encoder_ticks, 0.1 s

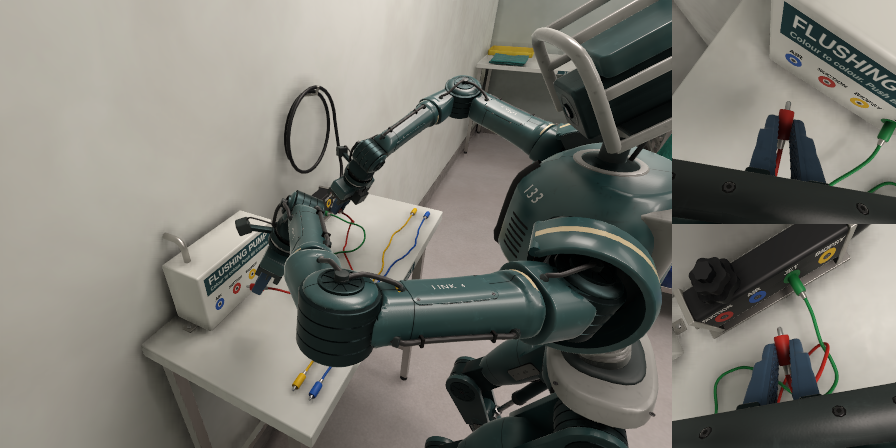R joints 107 22 -113 94 74 -72 94, 565 -103 968, 47 -15 -87, -31 -95 0, 13. L joints 102 45 -106 100 68 -75 81, 565 239 967, 45 17 -87, 34 -94 -1, 13. Torso joints 377. Base. Camera 137 697 1508, 40 -74 -55, -88 -47 -1
3270,2298,757,3119,2892,1226,3117,13,3205,2555,841,3191,2819,1199,2964,13,377,0,0,2048

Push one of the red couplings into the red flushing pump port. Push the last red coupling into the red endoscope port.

3256,2266,750,3095,2887,1288,3040,0,3184,2553,839,3180,2814,1269,2868,0,377,0,0,2048
